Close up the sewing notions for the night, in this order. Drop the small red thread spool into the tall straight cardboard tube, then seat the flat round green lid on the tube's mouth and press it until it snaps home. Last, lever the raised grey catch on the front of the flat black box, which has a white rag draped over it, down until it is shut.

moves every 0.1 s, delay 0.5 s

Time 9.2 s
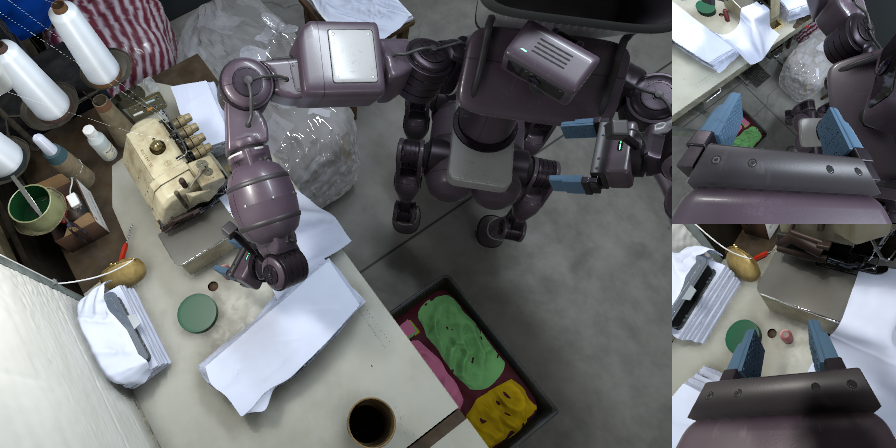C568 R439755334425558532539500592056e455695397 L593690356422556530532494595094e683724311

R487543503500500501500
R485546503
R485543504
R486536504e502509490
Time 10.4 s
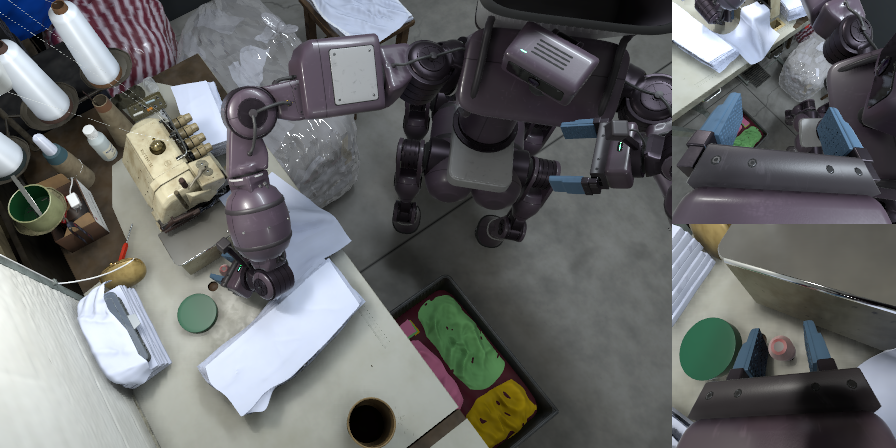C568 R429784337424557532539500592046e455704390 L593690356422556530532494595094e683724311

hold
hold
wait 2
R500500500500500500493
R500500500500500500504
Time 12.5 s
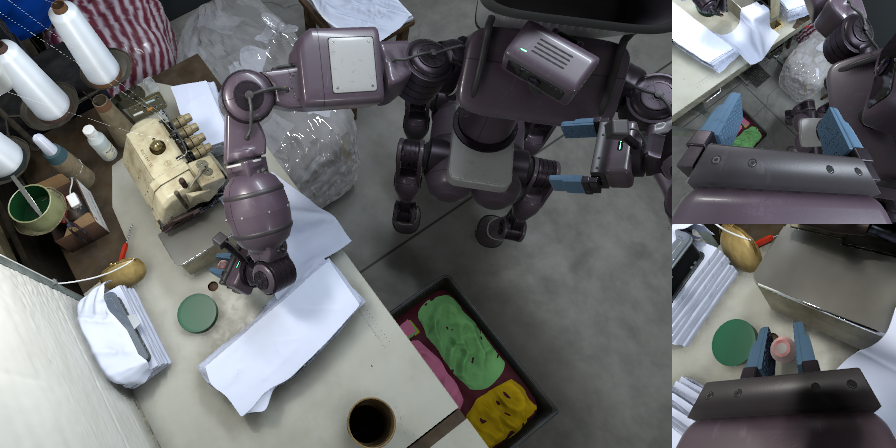C568 R432765332422557526532500595025e454697396 L593690356422556530532493595094e683724311

R523466476500481500500
R525467475500481500500
R529467472500481500500e505489493
R532468470500481500500e506488489
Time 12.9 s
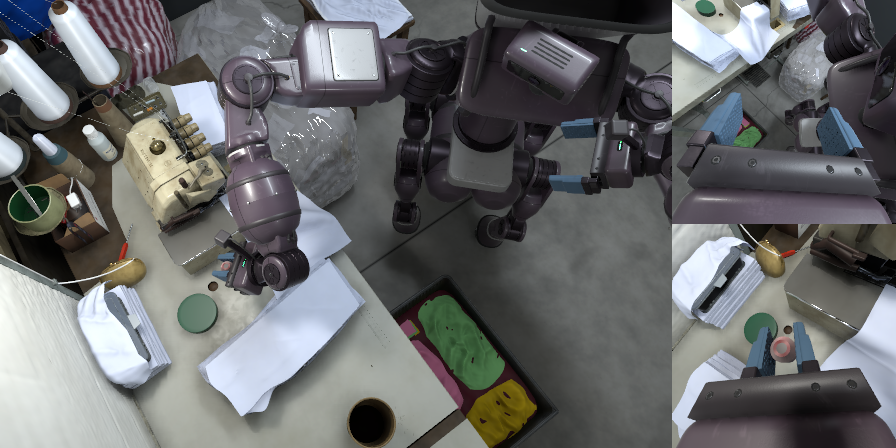C568 R439747324419557515518500598025e455693398 L593690356423556530532493595094e683724311

R534469469500481500500e507489487
R534473469500481500500e508490486
R534476467500481500500e509489484
R535477467500481500500e511489483
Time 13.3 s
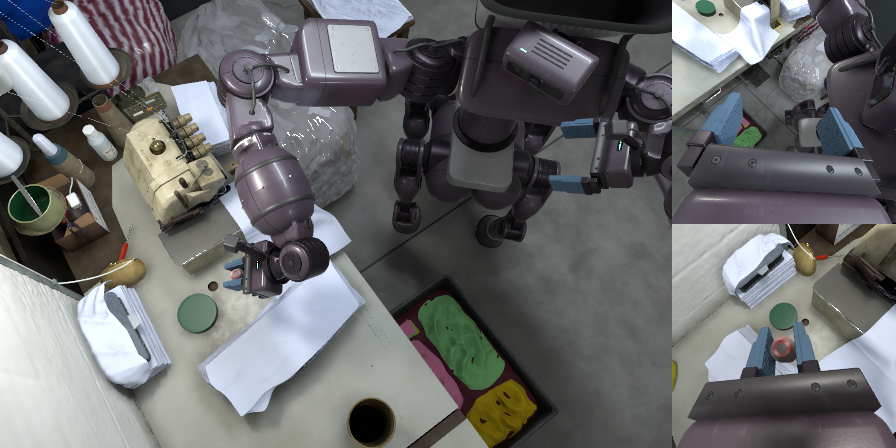C568 R449733314418557493491500600025e456690397 L593690356422556530532493595094e683724311

R538480467500481500500e511491482
R539485466500481500500e512492480
R540488465499481500500e514493479
R540489465499481500500e515493479
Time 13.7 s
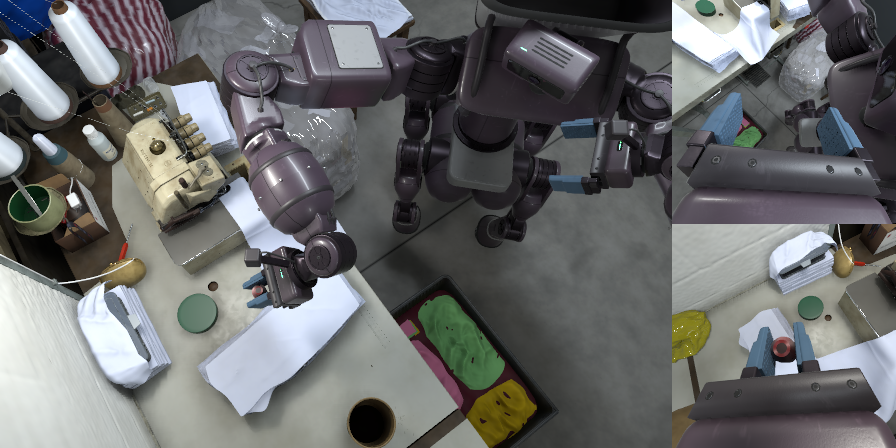C568 R463721301423557471464500593025e460685391 L593690356423556530532493595094e683724312

R541491465500481500500
R542495464500481500500
R541498464500481500500
R540498465500482500500e517499478
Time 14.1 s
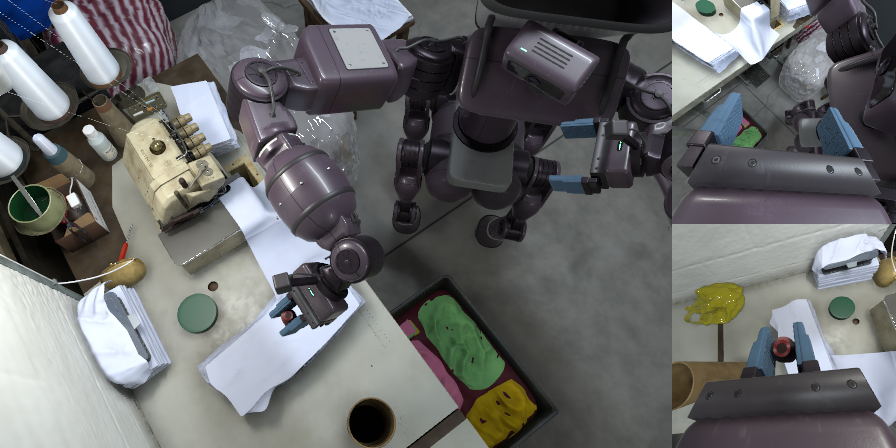C568 R479713287434557451440499580025e465681382 L593690356423556530532493595094e683724311

R535497471500484500500e516498481
R530497476499487500500e515497484
R522499481499490499500
R516499486500492499500
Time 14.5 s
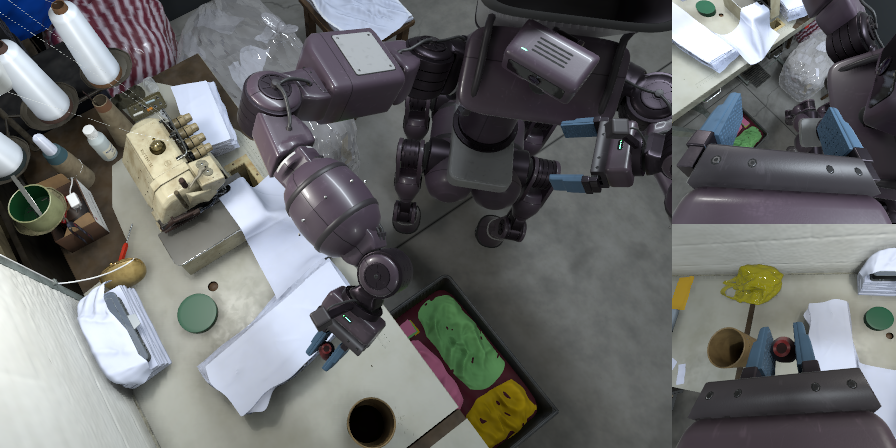C568 R496710272450557435421499561025e472680372 L593690356422556530532493595094e683724311

R508499493
hold
R500501500
hold
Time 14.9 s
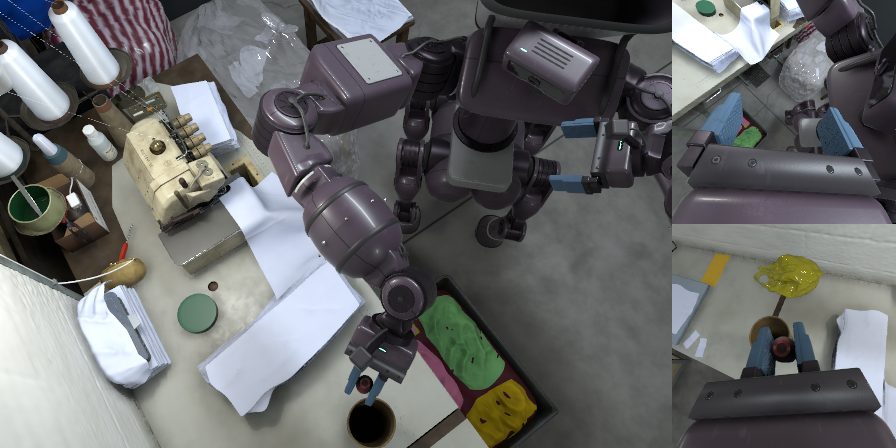C568 R510709260464557426410499543025e478679365 L593690356422556530532493595094e683724311

R500502499
R498510491
R497520483
R497528481
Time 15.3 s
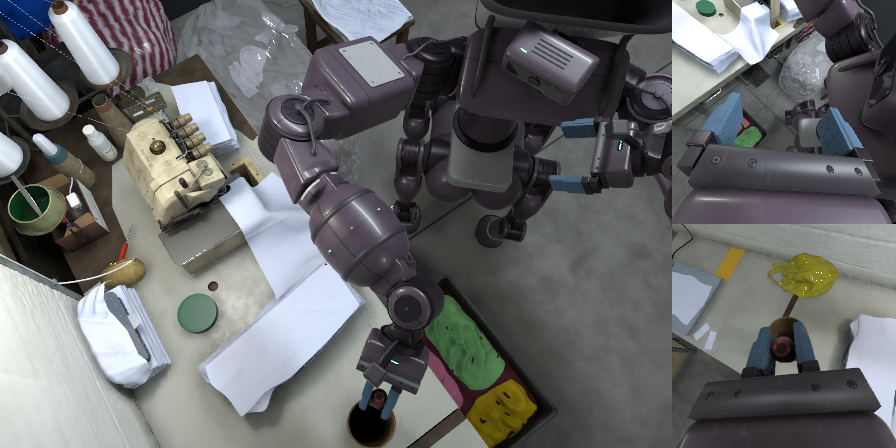C568 R513709257469557424407500538025e479679364 L593690356422556530532493595094e683724311

R497528484
R498523490
R498517495499500501540
R499511498500500500540
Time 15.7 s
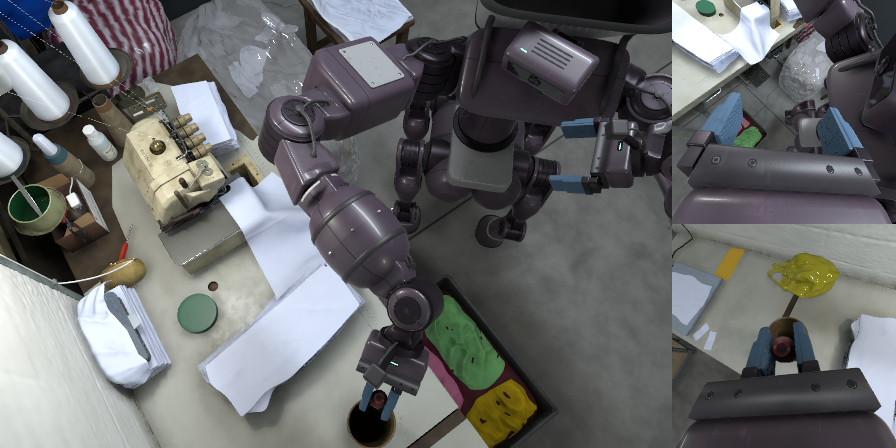C568 R513711255469558424408500538025e480681361 L593690356422556530532494595094e683724311

R500504499500500500540
R500500500500500500540
R500500501500500500540
R500500500500500500531
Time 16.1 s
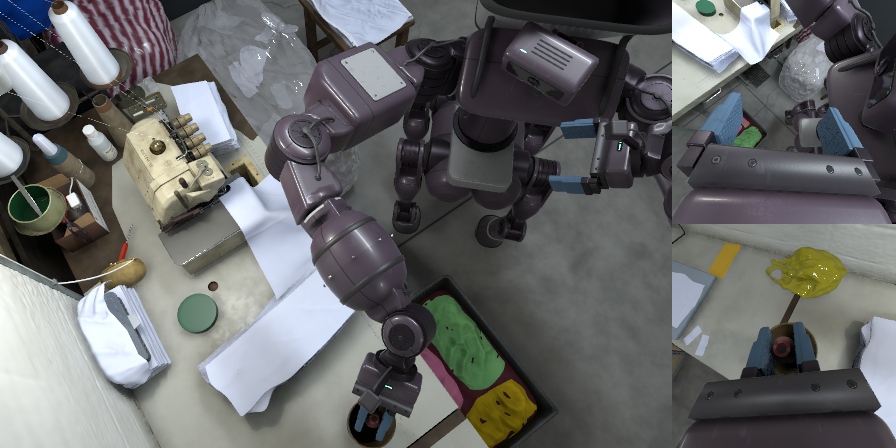C568 R512722249469557424408500538025e481687358 L593690356422556530532494595094e683724311

hold
R500500500
hold
hold
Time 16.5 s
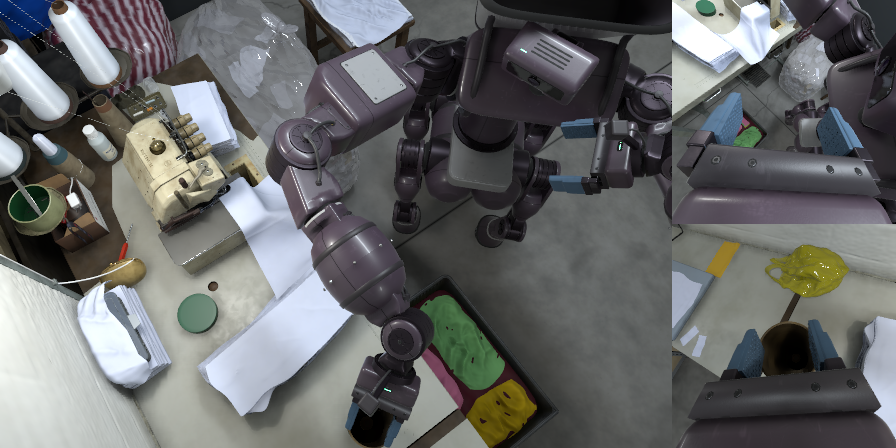C568 R512724248469557424408500538071e481687358 L593690356422556530532494595094e683724311

hold
R497495513500502500500e495492508
R491491527500505500500
R480489537500506500500
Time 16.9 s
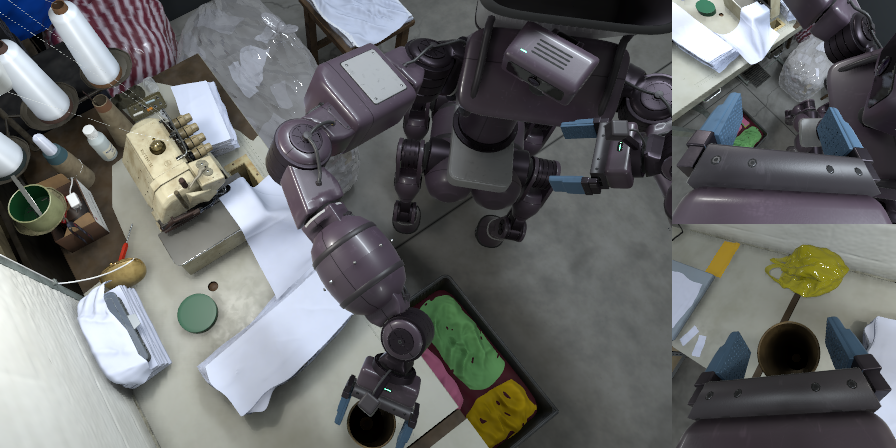C568 R512724248469557424408500538094e481687357 L593690356422556530532493595094e683724311

R470495540500507500500
R463501537500511500500
R460504534500515500500e480501526
R458506532500516500500e483501524
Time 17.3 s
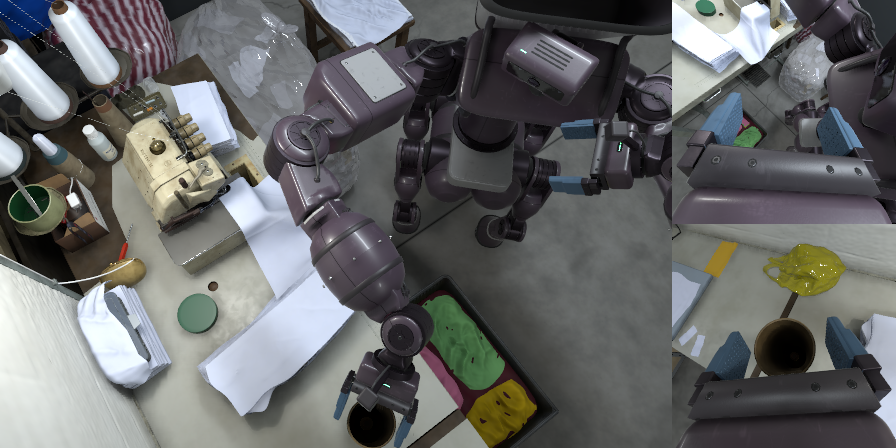C568 R510722254466557425409500541094e479685361 L593690356422556530532493595094e683724311

R454508531501516500500e483501526
R451512530501515500500 L500500500
R452514529500514500500
R453518528500514500500
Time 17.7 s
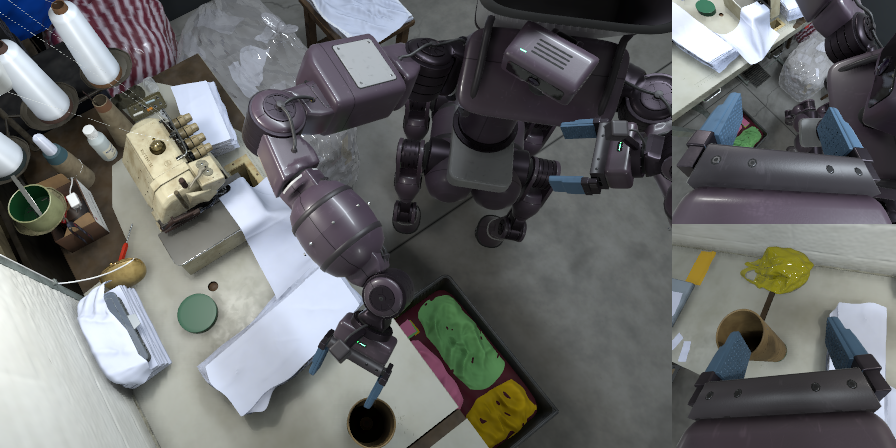C568 R496721269455557431416500554094e469685373 L593690356422556530532493595094e683724311

R454520526500514500500
R455524525500513500500
R457526525500511500500e490507519
R458530523501510500500e492506517
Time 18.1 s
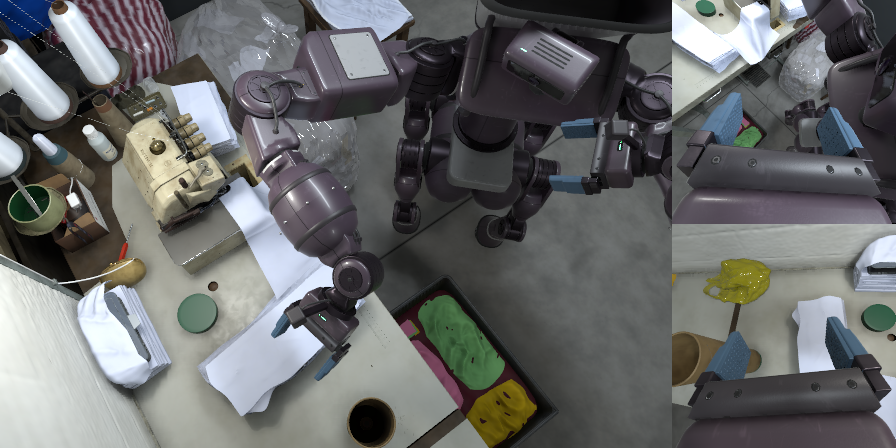C568 R475727284440557443431500573094e462687384 L593690356422556530532493595094e683724311

R460532521500509500500e493508515
R461535520500509500500e494510512
R463536520500508500500e495509509
R465538518500508500500
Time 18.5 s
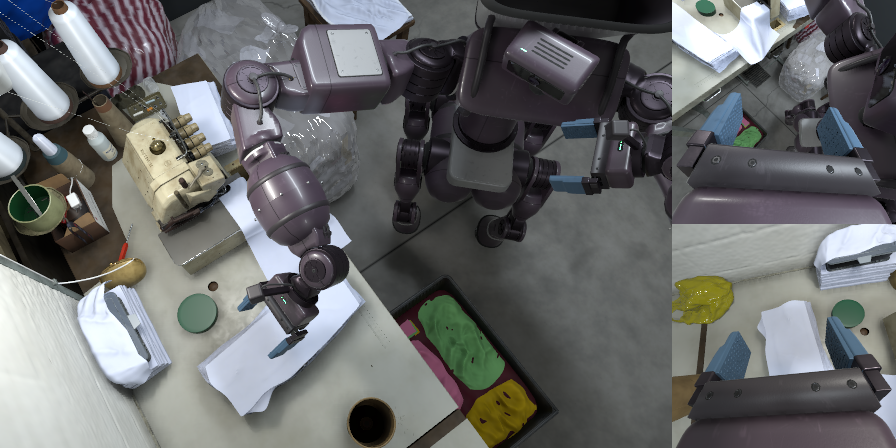C568 R456737295431557455445500584094e457691393 L593690356422556530532493595094e683724311

R466540517500508500500
R467539515500508500500
R470536515500507500500
R475531513500506500500
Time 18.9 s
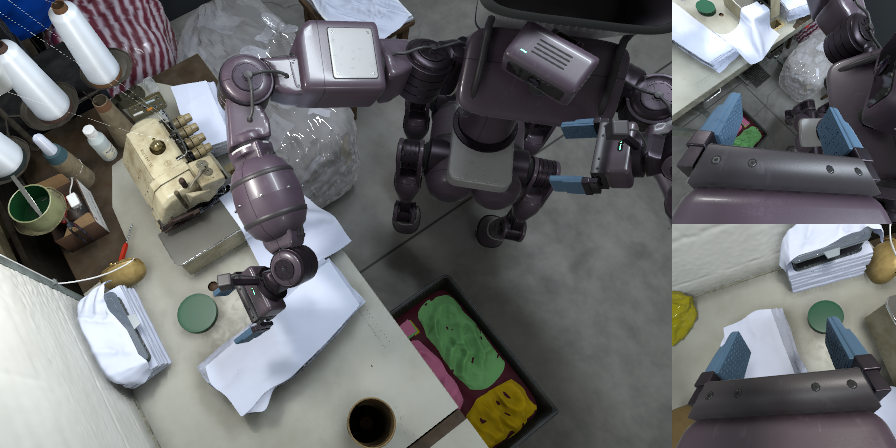C568 R442750302427557463455500589094e454694399 L593690356422556530532494595094e683724311

R479526510500505500500
R484518507500503500500
R490512506500502500500
R495505503
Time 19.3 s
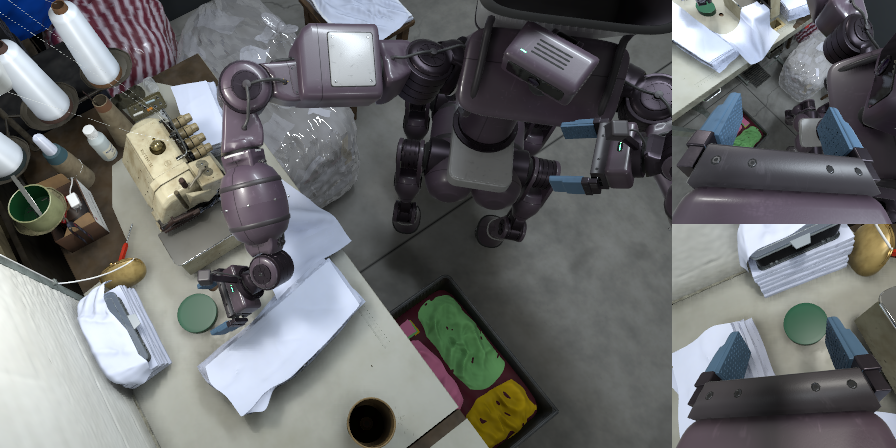C568 R427768310423557472466500594094e453699398 L593690356422556530532494595094e683724311

hold
hold
hold
R498511499e502502492
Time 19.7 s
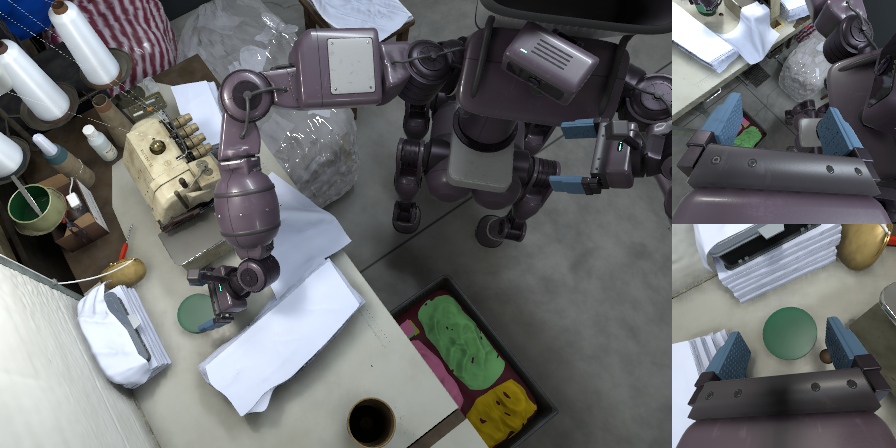C568 R421774312422557475470500595094e453701397 L593690356422556530532493595094e683724311

R496522498e504504486
R491526496
R487522496
R486514496
R487508496
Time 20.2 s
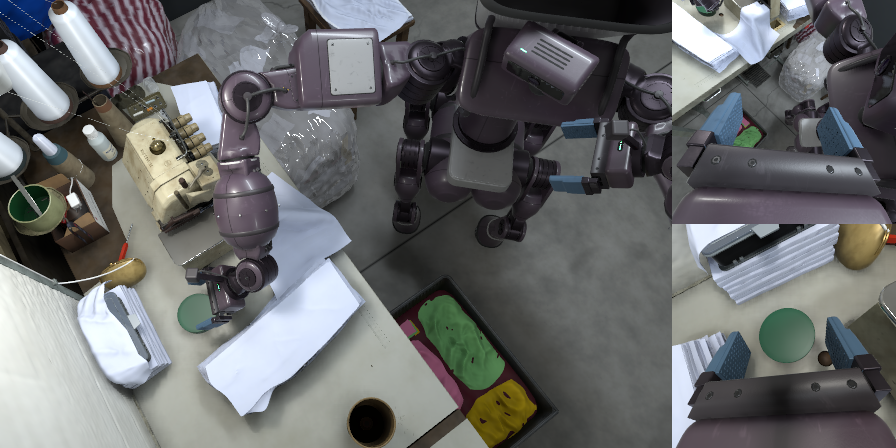C568 R421775312422557476471500596094e454702396 L593690356422556530532493595094e683724311

R492502498
R497500499
hold
R500500500500500500472
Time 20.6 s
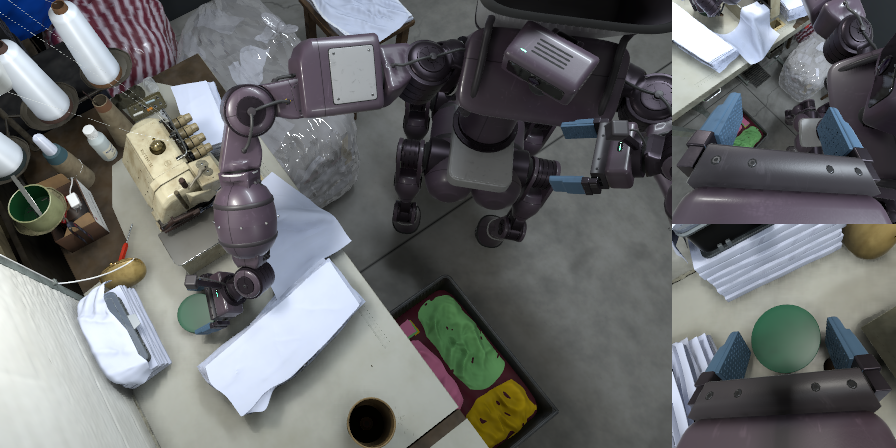C568 R416785311422557476471500596094e455705391 L593690356422556530532494595094e683724311

hold
hold
hold
hold
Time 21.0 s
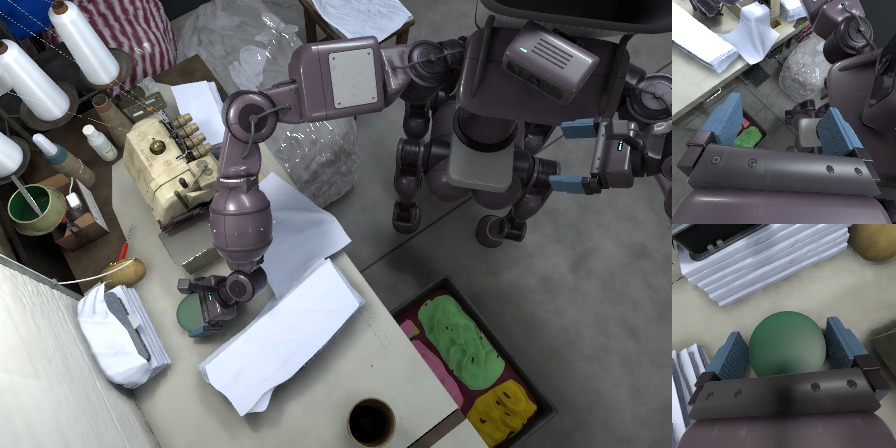C568 R413786310422557476471500596094e455706390 L593690356422556530532494595094e683724311

hold
R502486497
R504471494500498500500
R508457492500497500500
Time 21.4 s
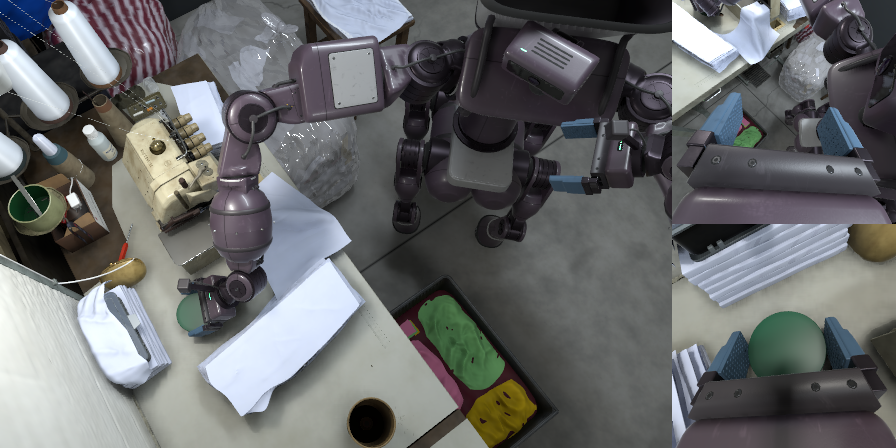C568 R413786310422557476471500596090e455706390 L593690356422556530532493595094e683724311

R512452491500497500500
R517450488500497500500e499484511
R521450487500497500500e501483507
R526452486500494500500
R529454485500490500500
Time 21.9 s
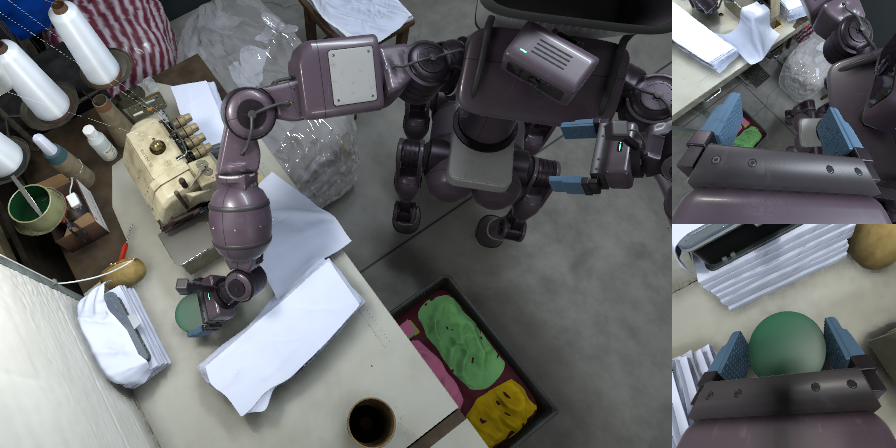C568 R415776308422557474468500595090e454702394 L593690356422556530532494595094e683724311

R533459485501488500500
R537461483500487500500
R540464483500488500500
R541466484500488500500
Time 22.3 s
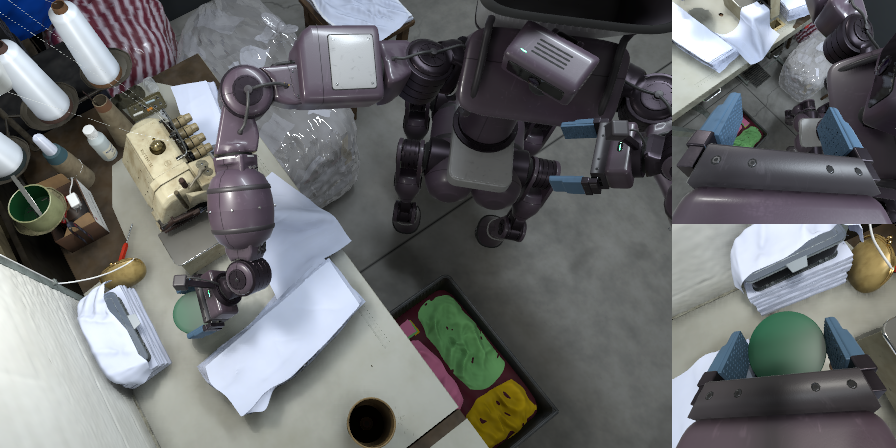C568 R422757303424557470464500593090e454696398 L593690356423556530532493595094e683724312

R544469483500488500500e504490491
R546472482500489500500e506489487
R549475481500489500500e508489485
R549478481500488500500e508491483
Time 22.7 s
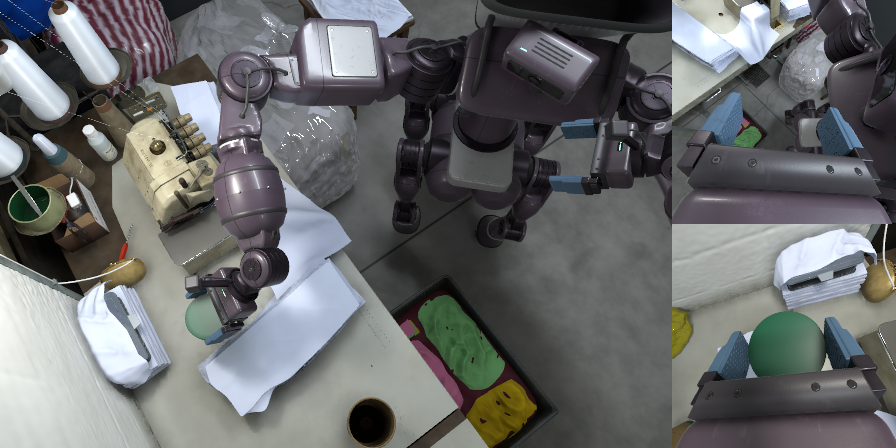C568 R437740297430557458448500586090e455693400 L593690356422556530532493595094e683724312

R550481481499488500500e510490481
R551484481500489500500
R552487480500489499500
R553490480500489499500
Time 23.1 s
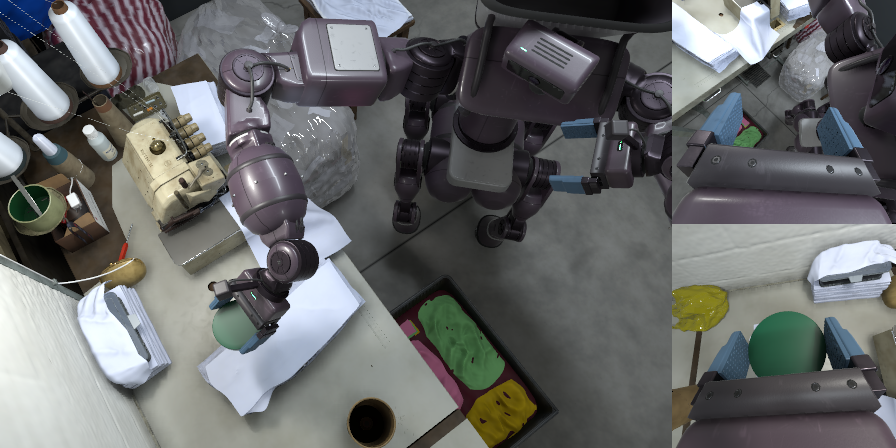C568 R458726288439557446433499575090e457689395 L593690356422556530532493595094e683724311

R553493480500488500500e517490475
R554495480500489500500
R552495481500489500500
R549497482500490500500
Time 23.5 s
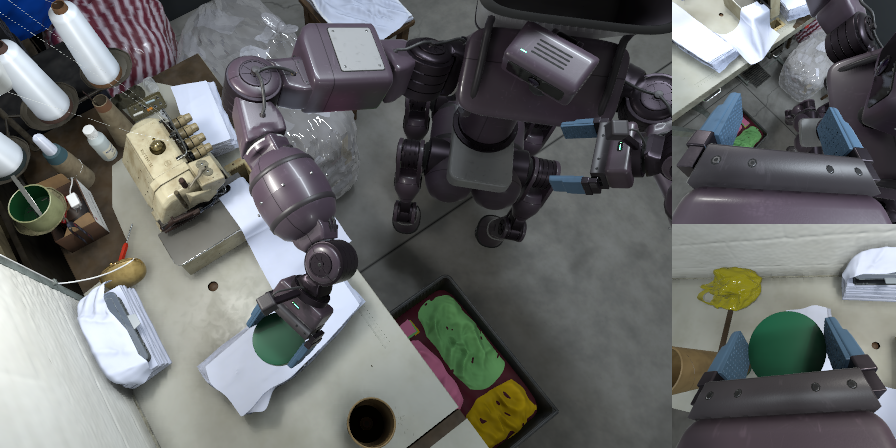C568 R479719280449557436422500562090e462685386 L593690356422556530532493595094e683724311

R541498485499491500500e517495480
R535498488499493500500
R525497492500495500500
R517499494500496500500
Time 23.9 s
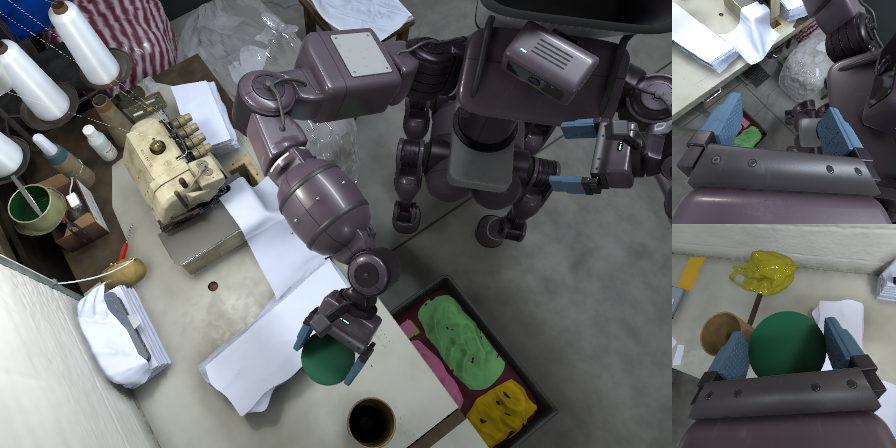C568 R499716273458558430414500551090e469682375 L593690356422556530532494595094e683724311

R508500496
hold
hold
hold
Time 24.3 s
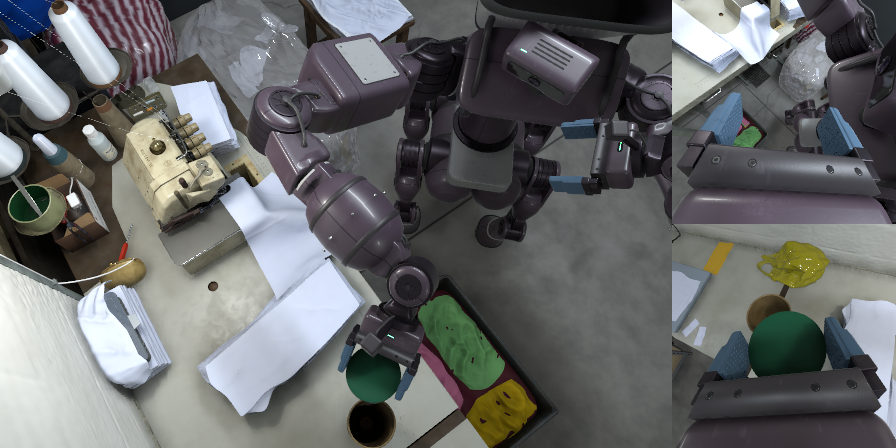C568 R516715267467557425408500540090e476680367 L593690356422556530532494595094e683724311

hold
hold
R495503490
R491505480
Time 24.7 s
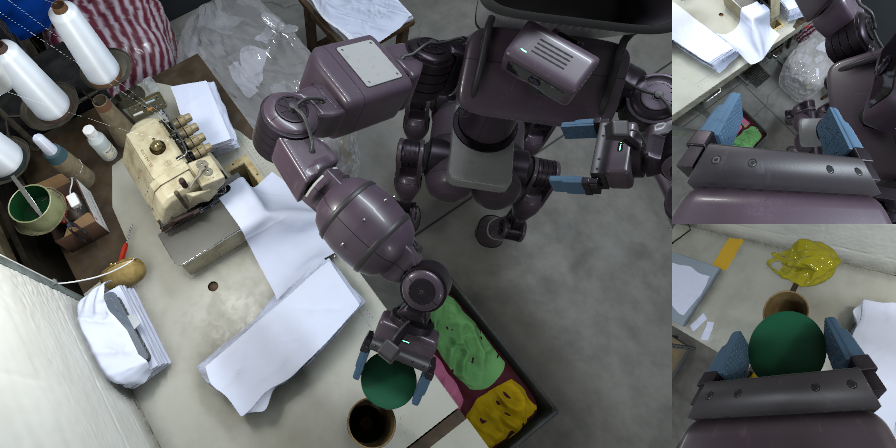C568 R519715265469557424407500538090e476680366 L593690356422556530532493595094e683724311

R489508473
R489508473e510503488
R490508476500500500500e509504489
R492509480e508506489
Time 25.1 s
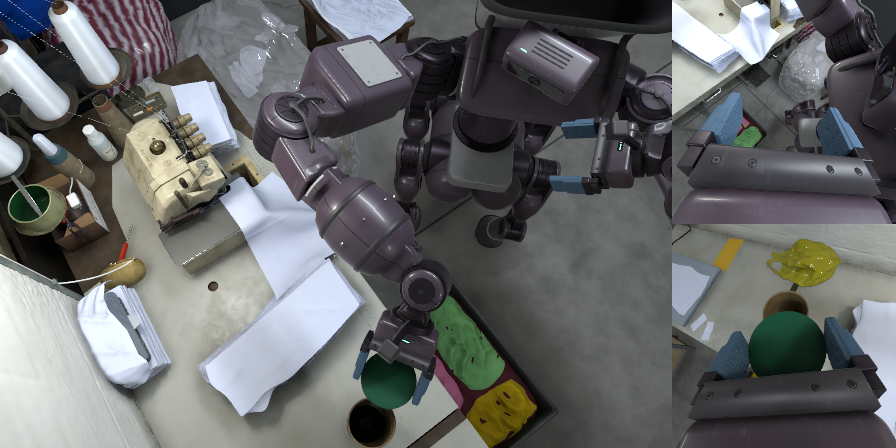C568 R517716263469557424408500538090e477681366 L593690356422556530532494595094e683724311

R495512486
R497512493
R499506498
hold
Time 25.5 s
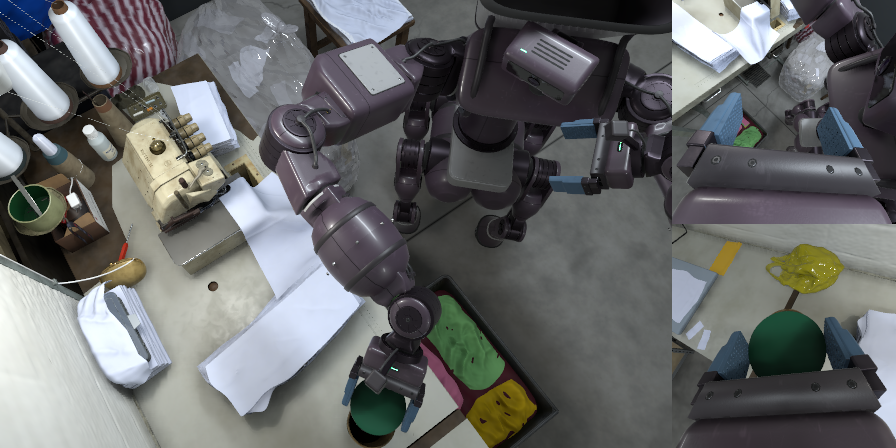C568 R513719253469557424408500538090e480683361 L593690356422556530532494595094e683724311

hold
hold
hold
hold
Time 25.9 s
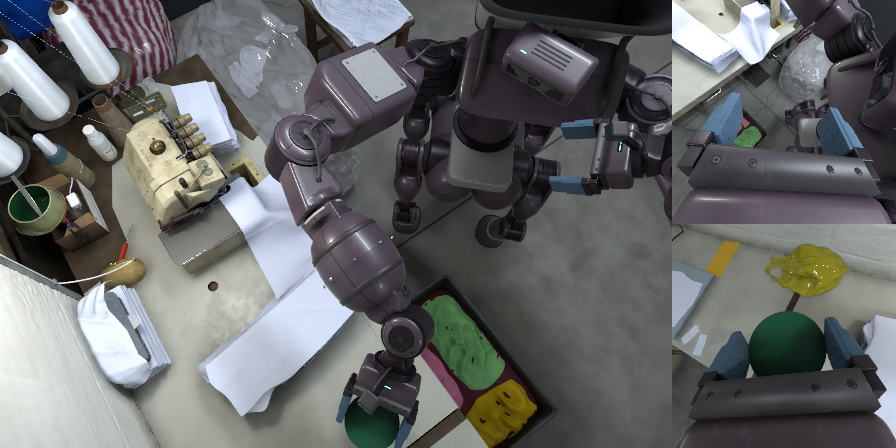C568 R512723249469557424408500538090e481686358 L593690356422556530532493595094e683724311

R500499501
hold
hold
hold
